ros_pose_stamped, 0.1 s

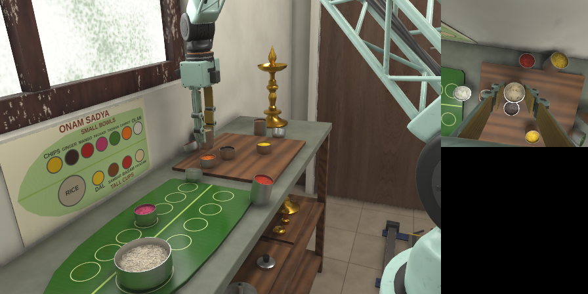R 724 -528 96, 0 0 -100, 0 -100 0, 51. Base. Camera 147 457 456, 44 -83 -34, -89 -45 -5
pose: {position: {x: 0.7240, y: -0.5277, z: 0.0962}, orientation: {x: 1.000, y: -0.002, z: -0.001, w: 0.001}}
gripper: {position: 0.0506}
base: {forward: 0.0000, left: 0.0000, turn_left: 0.000}

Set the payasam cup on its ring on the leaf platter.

pose: {position: {x: 0.7240, y: -0.5277, z: 0.1162}, orientation: {x: 1.000, y: -0.002, z: -0.001, w: 0.000}}
gripper: {position: 0.0411}
base: {forward: 0.0000, left: 0.0001, turn_left: 0.000}
